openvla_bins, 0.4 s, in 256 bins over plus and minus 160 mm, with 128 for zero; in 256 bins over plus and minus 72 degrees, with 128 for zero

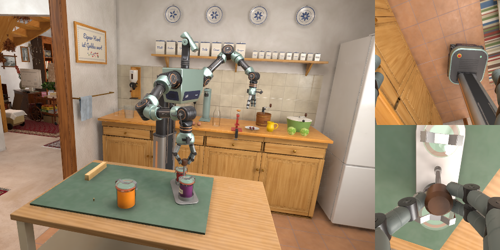R -16 174 1114, -5 97 24, 94 -3 33, 22, tips 0 -20 145, 12 18 146, -12 20 146. L 511 -155 1854, -5 97 24, -53 17 -83, 126, tips 0 75 145, 12 -74 147, -12 -74 147. Base. Camera 604, 5 -97 -24

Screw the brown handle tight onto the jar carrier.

128 128 129 124 208 148 16 128 128 128 128 128 128 128 128 128 128 128 128 128 128 128 255 128 128 128 128 128 128 128 128 128 128 128 128
